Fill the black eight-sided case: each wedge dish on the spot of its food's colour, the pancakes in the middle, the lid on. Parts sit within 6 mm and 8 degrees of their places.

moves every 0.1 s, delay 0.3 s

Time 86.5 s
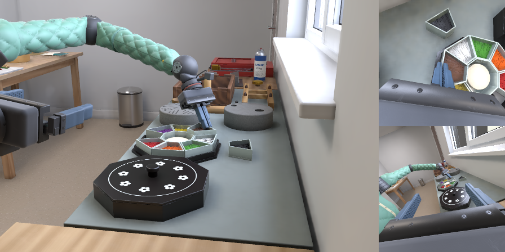C518 R450540392531507595594512469110e331591291 L515602547534580450417500444003e400530652

L499498500500500500500
hold
L499498500500500500516
hold
hold
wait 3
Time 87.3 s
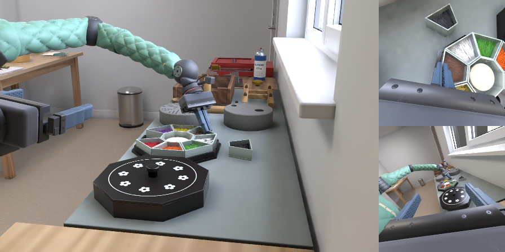C518 R450540392531507595594512469110e331591291 L516604547533580450417500444003e400531651

hold
L499492500
L500484498500501500500
L507477492499505499500
L515476485498510499500
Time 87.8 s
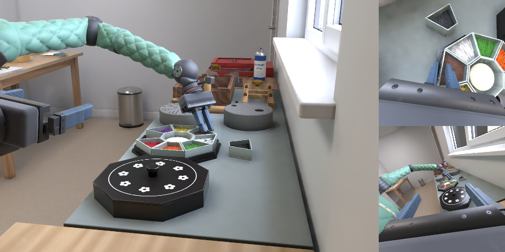C518 R450540392531507595594512469110e331591291 L516603547533580450417500444019e400531651

L522483479498514499500e533494480
L526493475497517499500
L528497474497518498500
L527499475497518498500
L526499475496518499500
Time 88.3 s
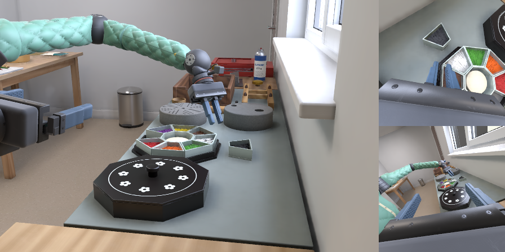C518 R450540392531507595594512469110e331591291 L525594539523577441407499462019e411529645

L526499475496517499500
L525500477497516499500
L523501479497515499500
L516504485498511500500e528509470
L510505490498508500500e521506476
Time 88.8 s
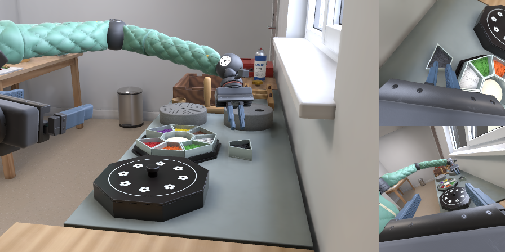C518 R450540392531507595594512469110e331591290 L540595526503573432400500495019e431534629

L504502495e513504485
L501501499e508506491
Le505505494
hold
L499497500
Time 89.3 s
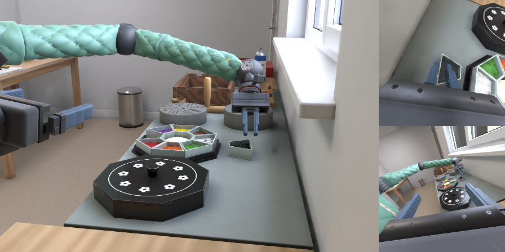C518 R450540392531507595594512469110e331591290 L545597521495571430400500507019e439536621

hold
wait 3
L499498501
hold
hold
hold
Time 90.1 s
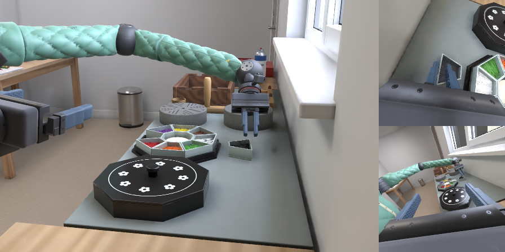C518 R450540391531507595594512469110e331591290 L545597521495571430400500507019e439536621

L499503498
L499509496
L500513495500501500500
L500515496
L499513498
